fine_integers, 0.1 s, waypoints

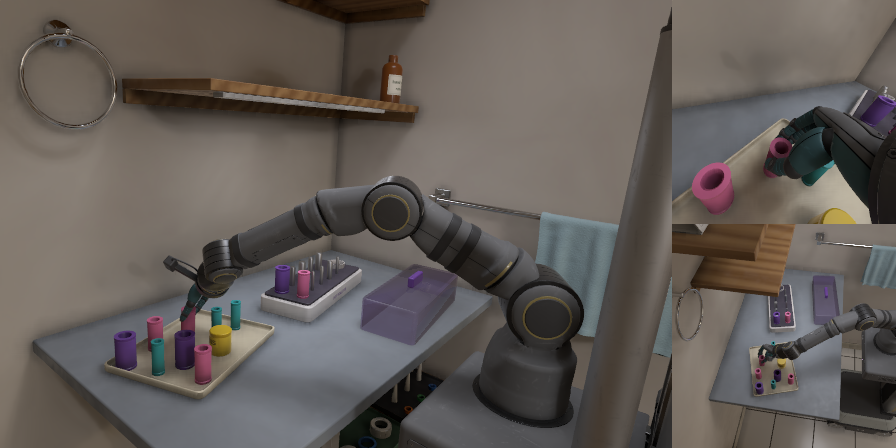R 671 201 58, 42 29 -86, 56 -83 0, 22, tips 13 20 105, 18 53 106, 4 56 105. Base. Camera -79 692 466, 60 -77 -23, -78 -62 6
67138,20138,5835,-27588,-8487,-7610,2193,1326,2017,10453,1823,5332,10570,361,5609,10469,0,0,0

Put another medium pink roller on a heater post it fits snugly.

67161,20130,7271,-27605,-8478,-7588,730,1329,3255,10170,1686,4371,10300,364,5376,10373,-5,8,2
